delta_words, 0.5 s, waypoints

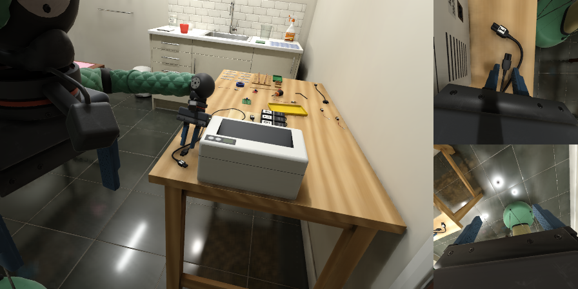R -139 211 193, 0 100 0, -40 0 -92, 110. L -60 461 763, -17 90 -40, -92 -1 38, 27. Base. Camera 493, 5 51 86, 100 -9 0

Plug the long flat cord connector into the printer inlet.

R right 0 tipaway 0 L left 2 down 16 near 7 tipaway 0 B500500500
